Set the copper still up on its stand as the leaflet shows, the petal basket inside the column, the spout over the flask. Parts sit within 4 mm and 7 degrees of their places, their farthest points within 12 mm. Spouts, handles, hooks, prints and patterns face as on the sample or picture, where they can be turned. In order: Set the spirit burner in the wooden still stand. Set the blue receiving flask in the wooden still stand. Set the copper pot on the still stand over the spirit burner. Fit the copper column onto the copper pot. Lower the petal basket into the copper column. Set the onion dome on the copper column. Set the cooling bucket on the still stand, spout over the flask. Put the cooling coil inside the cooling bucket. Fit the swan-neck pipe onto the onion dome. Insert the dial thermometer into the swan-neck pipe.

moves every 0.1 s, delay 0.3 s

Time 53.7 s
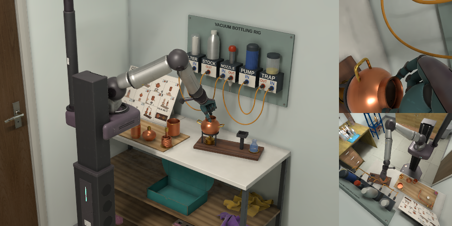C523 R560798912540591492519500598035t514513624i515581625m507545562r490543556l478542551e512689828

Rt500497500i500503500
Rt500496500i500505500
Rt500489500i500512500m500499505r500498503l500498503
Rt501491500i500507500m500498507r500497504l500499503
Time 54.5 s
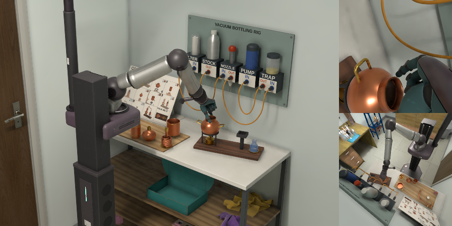C523 R560798912540591492519501598051t515501625i515592626m507543569r490540560l478540554e512688829

R499492499r500500502
R498483500r500500502l500500502
R493470501500498500500r500500502
R484462502500495500500l501500501
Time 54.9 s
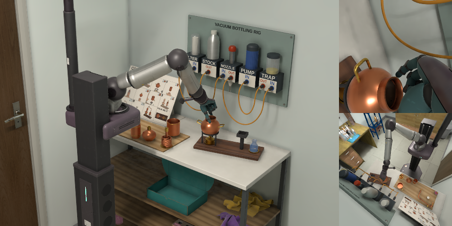C523 R560797911540591492519501598051t515502625i515591626m507544574r490540564l478540557e512688829

R468461505500489500500l501500501
R453467506500484500500
R441477508500480501500l500499501
R435486509500478501500
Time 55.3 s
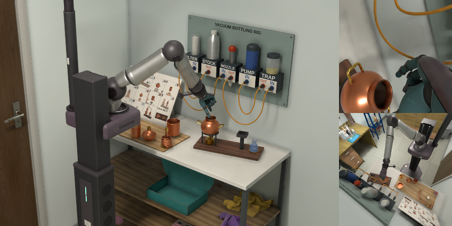C523 R557788912540591493516501599051t515502625i515591626m507544574r490540566l479540559e506679832

R433494510500478501500
R432499510500477501500
R432502510500477501500
R432504509500477500500
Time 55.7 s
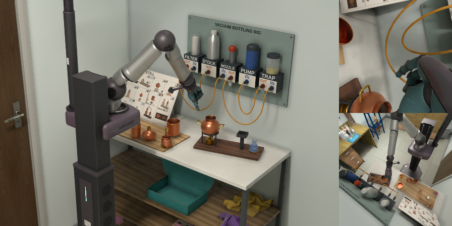C523 R536780916541591503491501600051t515502625i515591626m507544574r490540566l479539560e496667832

R432506509500478500500
R432507509500478501500
R433509510500478501500
R433510510500477501500
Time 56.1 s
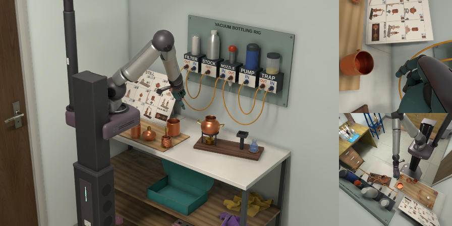C523 R513782920538591513465501594051t515502625i515591626m507544574r490540566l479539560e496668830

R433512510500477501500
R433513510500477501500
R434516510500478501500
R436518510500478501500e524527531
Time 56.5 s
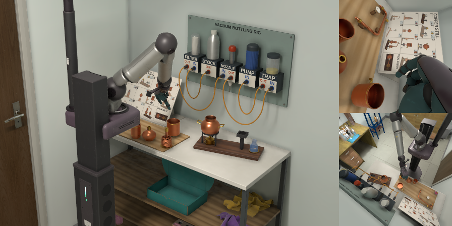C523 R491785924533592522442501582051t515502625i515591626m507544574r490540566l479539560e500671832

R438523509500478500500e525533538
R441528509500479500500e525539543
R450535507500483501500e527550540
R462538505500487501500
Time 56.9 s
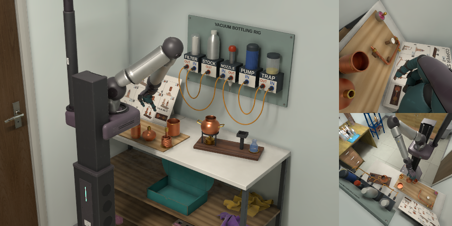C523 R472790928527592529426500567051t515502625i515591626m507544574r490540566l479539560e506677838

R478535502
R489528500
R496517499
hold
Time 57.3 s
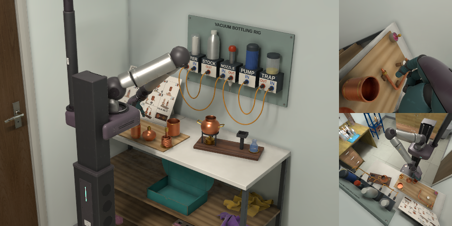C523 R456803931520592533414500551051t515502625i515591626m507544574r490540566l479539560e517697853

hold
hold
hold
hold
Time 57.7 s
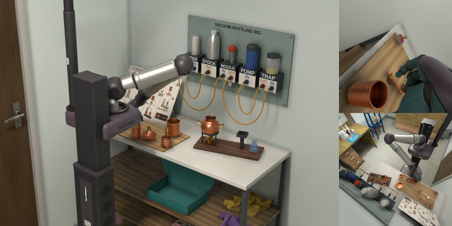C523 R455807931520592534414500550051t515502625i515591626m507544574r490540566l479539560e519703854

hold
hold
R501499499
hold
hold
R500500499
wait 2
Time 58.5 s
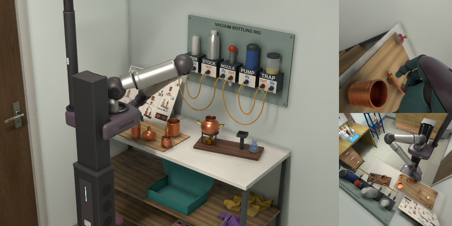C523 R455807931520592533414500550051t515502625i515591626m507544574r490540566l479539560e519703854

R500505500
R501512501
R501520501e509533497
R500524501e510540496
R500523500e509538494
R499519499e506530496
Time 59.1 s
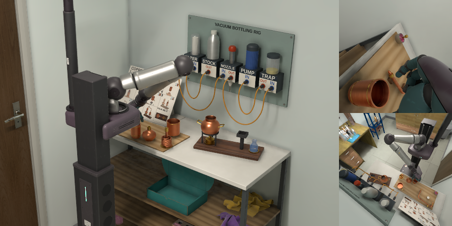C523 R456810931520592533414500550051t515502625i515591626m507544574r490540566l479539560e520707854

R499512499e503519498
Re501509500
hold
hold
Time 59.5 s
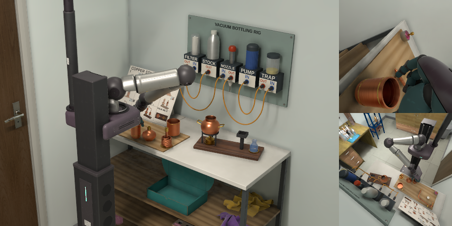C523 R456817931519592534414500550051t515502625i515591626m507544574r490540566l479539560e523718852

hold
Rt500504500i500496500
hold
Rt500504500i500496500
Rt500503500i500496500
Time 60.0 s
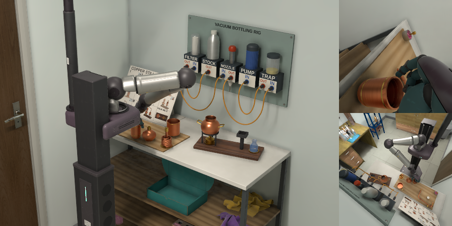C523 R456818931520592533414500550050t515502625i515591626m507544574r490540566l479539560e523719852

Rt500503500i500496500
Rt500503500i500496500
Rt500503500i500495500
Rt500503500i500495500
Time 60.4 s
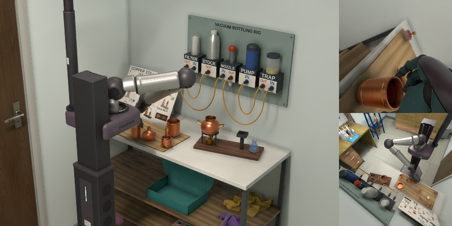C523 R456818931520592533414500550042t515507625i515585626m507544574r490540566l479539560e523719852

Rt500503500i500501500
Rt500503500i500502500
Rt500504500i500494500
Rt501516498i502480497m500500497r500501498l501501498
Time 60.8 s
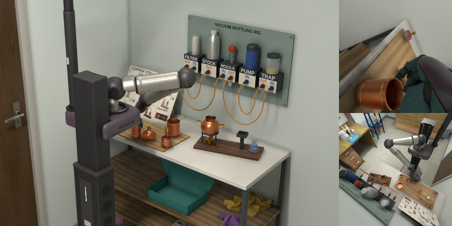C523 R456818931520592533414500550037t515510625i515581626m507544574r490540566l479539560e523719852

Rt502527495i503470493r500500497
Rt502531493i503470492m500500497r500500497l501500497
R499498499t502534492i503469491m500500497r500500497l500500497
R499490499m500500497r500500497
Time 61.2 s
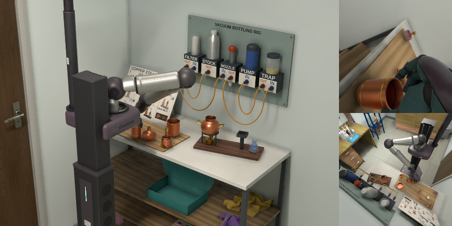C523 R456818931520592533414500550034t515512625i515578625m507544572r490541564l479540558e523719852

R500480499501501500500m500500497r500500497l500500498
R502464499501502500500t502532493m500500497r500500497l501501498
R506451498500504499500e485439493
R515442496500508500500t502533492m500500497r500501497l500501498e475421486
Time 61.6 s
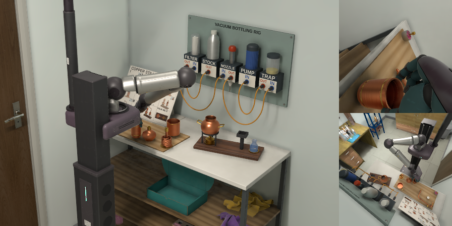C523 R456816931520592534414500551033t515513625i513578625m507544568r490540561l479540555e523716852

R525440494500511500500e464412479
R536444492500513500500e453410474
R546450491500513500500t501533492i505468492m500501498r500501499l500501499e442412477
R553457489500513500500e436422483
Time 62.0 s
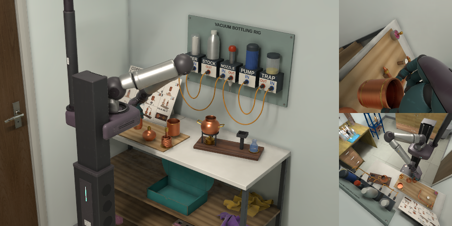C523 R459801931522592533417500555033t515513625i513578625m507544565r490541558l479541553e519701849

R559463489500513500500e437435490
R563469489500514500500r499501499l500500499e445451495
R566474488500514500500
R567478487500514499500
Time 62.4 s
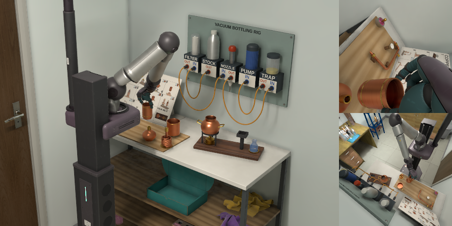C523 R477783927527592528427500569033t515513625i513578625m507545563r490542557l478542551e496666841

R568481486500513499500
R569484486500513499500e490493500
R569487486500514500500e498499500
R570488486500514500500e503502501
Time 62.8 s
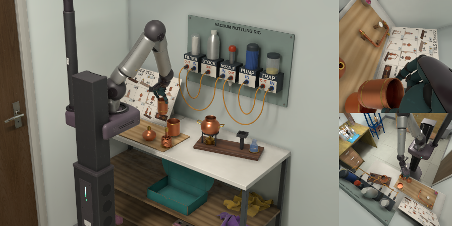C523 R496776924530592524437500578033t515513625i513578625m507545563r490542556l478542551e486658840

R569489486500514500500e506504502
R569490486500513499500e509506504
R569491486500513499500e512508505
R569493487500513499500e516511506
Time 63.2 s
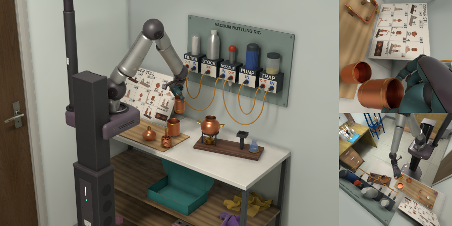C523 R522772918534592519452500588033t515513625i513578625m507545563r490542556l478542551e484657841

R568495487500513500500t500532492r500501500e518513506
R560500488500510500500e520516505
R549504490500507499500e520516504
R532509492e518515502
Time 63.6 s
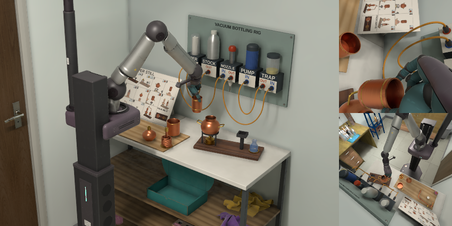C523 R546769914536592514466500594033t514513624i513578625m507545563r490543556l478542551e489660843

R517512495e515513501
R506510498e510509500
R501506499
hold
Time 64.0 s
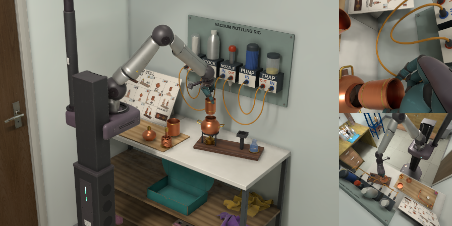C523 R559771911537592511471500596033t512513624i513578625m507545563r490543556l478542551e494664844

hold
hold
hold
Rt504532492
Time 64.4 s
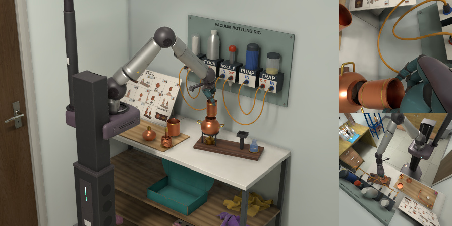C523 R560774911538592511471500596033t512513624i513578625m507545563r490543556l478542551e496666843

hold
R498498500
hold
hold
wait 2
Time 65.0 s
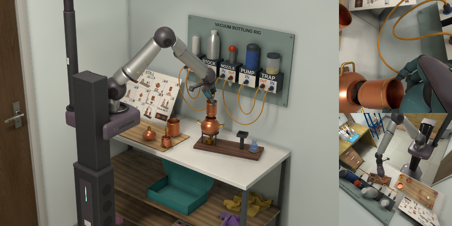C523 R560774911538592511471500596033t514513624i513578625m507545563r490543556l478542551e496666843

R499506500500500502500
R498512500499500503500
R498516500
R499516500
R499514499
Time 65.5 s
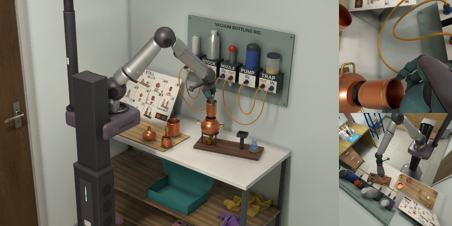C523 R559775911536593511471500596033t514513624i513578625m507545563r490543556l478542551e497667844

R500511499
R500513499
R501514500
hold
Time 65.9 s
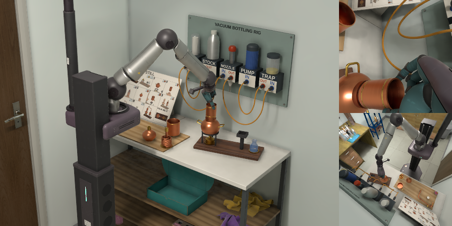C523 R559779911536593511471500596033t513513624i513578625m507545563r490543556l478542551e499669844

hold
R499505499
R499501499
R499500499
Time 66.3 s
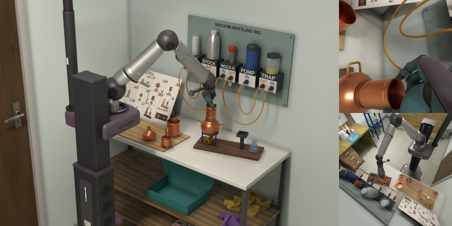C523 R559781912536593511471500596033t512513624i513578625m507545563r490543556l478542551e500670845

hold
hold
hold
Rt502516498i503483497
